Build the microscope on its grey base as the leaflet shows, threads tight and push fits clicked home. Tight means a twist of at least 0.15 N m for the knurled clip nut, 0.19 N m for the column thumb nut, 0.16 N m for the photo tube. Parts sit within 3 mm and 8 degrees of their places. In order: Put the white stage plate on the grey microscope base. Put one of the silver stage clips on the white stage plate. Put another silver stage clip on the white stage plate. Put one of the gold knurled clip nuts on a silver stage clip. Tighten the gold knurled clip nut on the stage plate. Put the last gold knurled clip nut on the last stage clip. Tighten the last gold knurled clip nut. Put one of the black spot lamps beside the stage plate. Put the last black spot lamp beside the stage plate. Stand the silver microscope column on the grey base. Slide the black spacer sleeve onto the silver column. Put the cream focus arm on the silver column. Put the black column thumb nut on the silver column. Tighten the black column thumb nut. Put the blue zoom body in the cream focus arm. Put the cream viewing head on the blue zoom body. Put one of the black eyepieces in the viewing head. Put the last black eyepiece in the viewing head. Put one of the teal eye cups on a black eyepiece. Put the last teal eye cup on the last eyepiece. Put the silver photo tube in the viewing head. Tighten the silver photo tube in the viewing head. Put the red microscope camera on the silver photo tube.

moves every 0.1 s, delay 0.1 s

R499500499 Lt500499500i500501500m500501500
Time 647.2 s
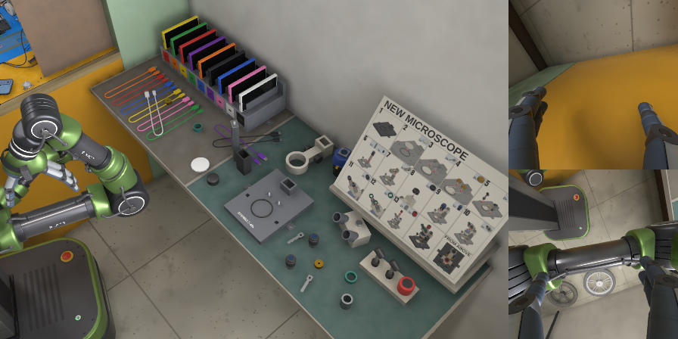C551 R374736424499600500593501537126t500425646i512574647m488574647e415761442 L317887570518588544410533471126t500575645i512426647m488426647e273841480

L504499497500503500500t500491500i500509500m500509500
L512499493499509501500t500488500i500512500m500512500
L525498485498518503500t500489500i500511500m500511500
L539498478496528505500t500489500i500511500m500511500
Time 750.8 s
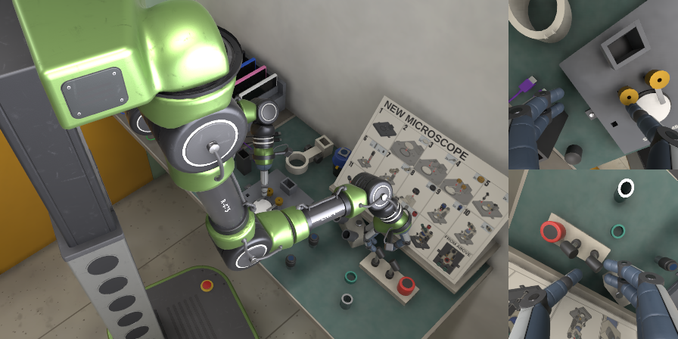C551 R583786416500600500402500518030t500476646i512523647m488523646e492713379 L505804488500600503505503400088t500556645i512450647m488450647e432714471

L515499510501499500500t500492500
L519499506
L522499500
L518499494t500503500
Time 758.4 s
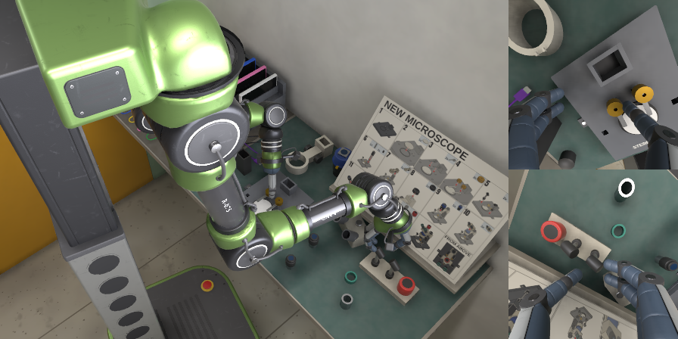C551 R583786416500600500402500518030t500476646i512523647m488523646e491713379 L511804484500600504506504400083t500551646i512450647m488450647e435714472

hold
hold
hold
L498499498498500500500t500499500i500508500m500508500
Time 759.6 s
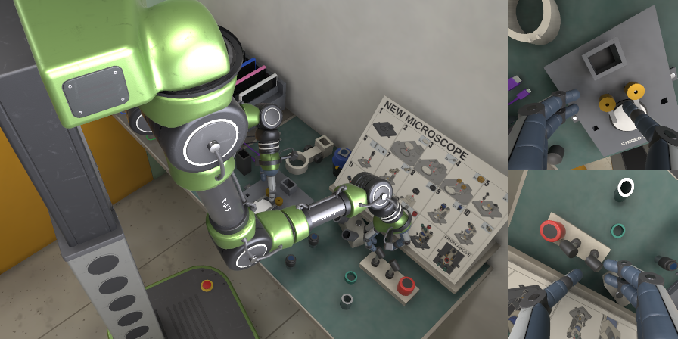C551 R583786417500600500402500518030t500476646i512523647m488523646e492713379 L510804480500600500518500402059t500551645i512476647m488475647e431714471

L499499495500488500500t500493500i500504500m500504500
L499499495500488500500t500488500i500504501m500504501
L500500495500488499500t500488500i500503501m500504501
L499500495500488499500t500488500m500502500
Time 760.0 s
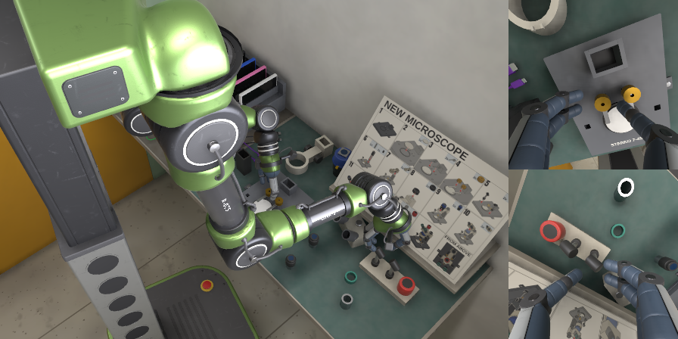C551 R583786417500600500402500518030t500476646i512523647m488523646e492713379 L509803479499600500530500405047t500541646i512478647m488478647e429714470

L500500495500488500500t500488500i500501500
L501500495500489500500t500494500i500502500m500501500
L501500495500490500500t500494498i500506498m500506498
L501501495500492500500t500488496i500511497m500511497
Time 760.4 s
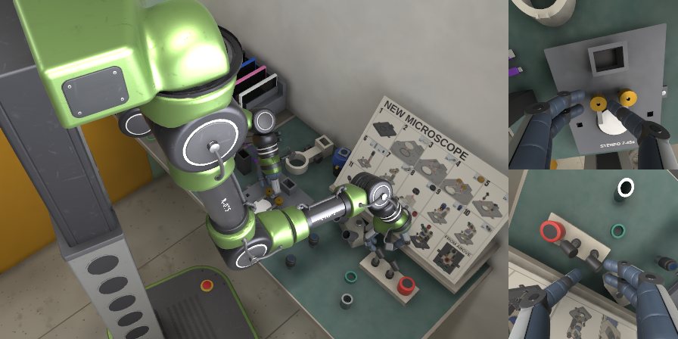C551 R583786417500600500402500518030t500476646i512523647m488523646e492713379 L510804477499600500543500410031t500527646i512480647m488480647e426714469

L501501495500493500500t500485495i500512496m500512496
L501501495500495499500t500503501i500495501m500495501
L501501496500496499500t500503503i500491502m500492502
Lt500504503i500490502m500492502
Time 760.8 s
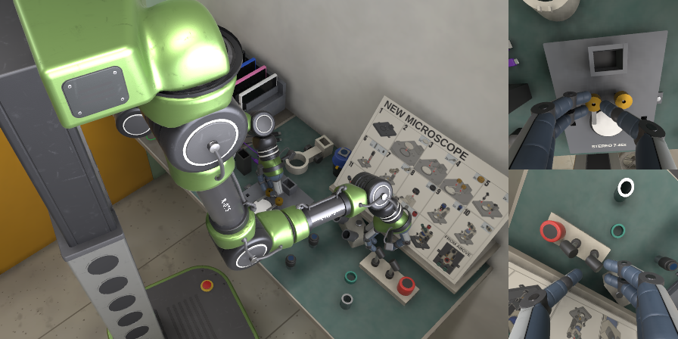C551 R583786417500600500402500518030t500476646i512523647m488523646e492713379 L510804476500600500551500414015t500518643i512487645m488485645e425714469

L500501498500499500500i500495501
L500500499t500501501i500499500m500499500
Lm500501500
Lt500502501i500501500
hold
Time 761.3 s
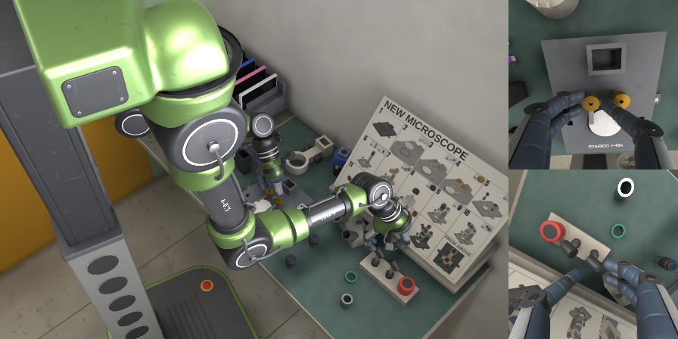C551 R583786417500600500402500518030t500476646i512523647m488523646e492713379 L511804475500600500553500415024t500520645i512479646m488479647e425714469

L500501500500501500500t500496500i500504500m500505500
L500502500500504500500i500505500m500505500
L499502500500514500500t500495500m500505500
L499501500500530500500t500499500i500501500m500501499
L499500500500545500500t500494498i500504499m500506498
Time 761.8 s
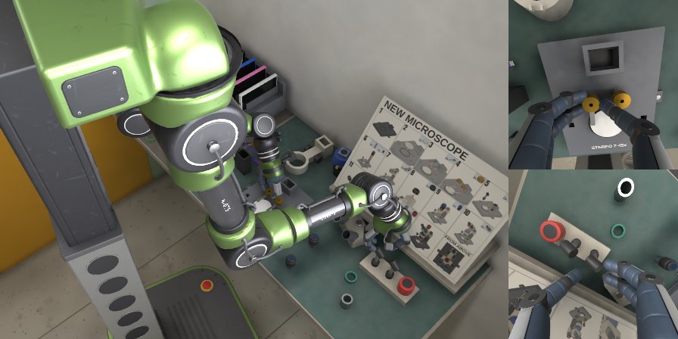C551 R583786417500600500402500518030t500476646i512523647m488523646e492713379 L511805475500600500539500408018t500517646i512483647m488482647e428714470

L498500500500556500500t500488495i500509497m500510497
L498500500500562500500t500483492i500512495m500513495
L498499500500565500500
L498499501500566501500i500510496m500513495
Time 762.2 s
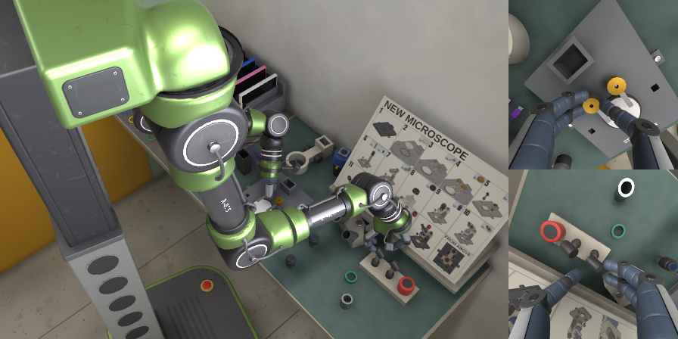C551 R583786416500600500402500518030t500476646i512523647m488523646e492713379 L511805475501600501481501402015t500516645i512486646m488483646e436714472

L498499501500566501500t500483493i500509497
L498499502500566501500t500484493
L498499502500566501500
L499499502500554501500
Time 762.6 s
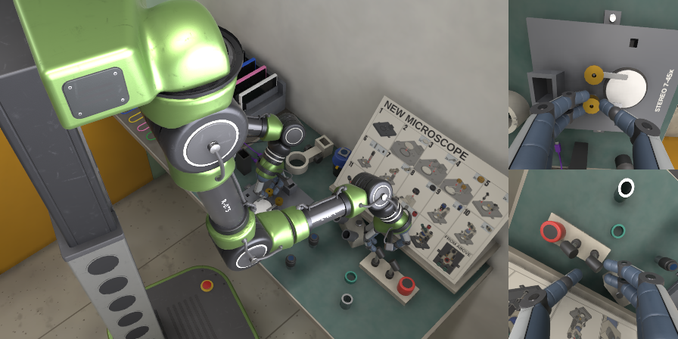C551 R583786416500600500402500518030t500476646i512523647m488523646e491713379 L510805475501600500417501444014t500516645i512486645m488483646e446712473

L499498502500533501500
L500499502501515500500
L500499502
hold
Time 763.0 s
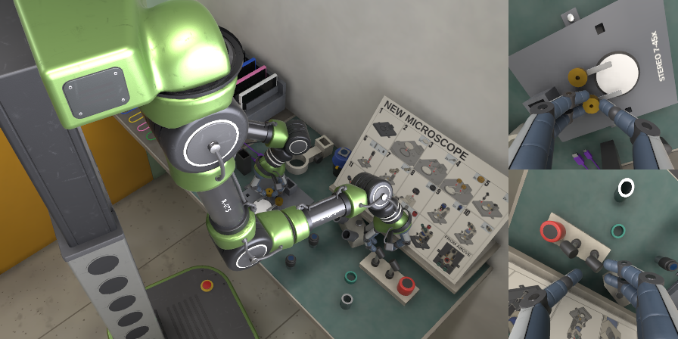C551 R583786416500600500402500518030t500476646i512523647m488523646e491713379 L510805475500600499402500479014t500516645i512486645m488483646e449712472

hold
L500497502500497500500t500487495i500507498m500510497
L500496502500492500500t500496498i500502499m500503499
L501497502501481500500t500501500i500499500m500499500
